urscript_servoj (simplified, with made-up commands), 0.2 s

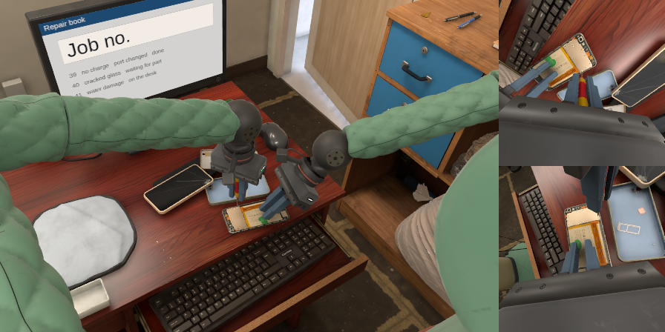R joints 80 64 -113 121 90 -26 -30, 608 -194 21, 15 66 -74, 97 -22 0, 13. L joints 91 12 -112 101 87 -69 32, 660 -145 59, -1 0 -100, 84 54 0, 13. Torso joints 658. Base. Camera 95 211 824, 58 -40 -71, -53 -85 4
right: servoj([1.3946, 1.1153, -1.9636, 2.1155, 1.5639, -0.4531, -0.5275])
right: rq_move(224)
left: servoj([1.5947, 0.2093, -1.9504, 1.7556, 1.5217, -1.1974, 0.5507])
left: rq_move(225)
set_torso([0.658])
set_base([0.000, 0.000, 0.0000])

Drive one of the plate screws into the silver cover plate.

right: servoj([1.3920, 1.1101, -1.9682, 2.1116, 1.5543, -0.4555, -0.5190])
left: servoj([1.5891, 0.2107, -1.9439, 1.7542, 1.5192, -1.2010, 1.0287])
left: rq_move(255)
set_base([0.000, 0.000, 0.0003])
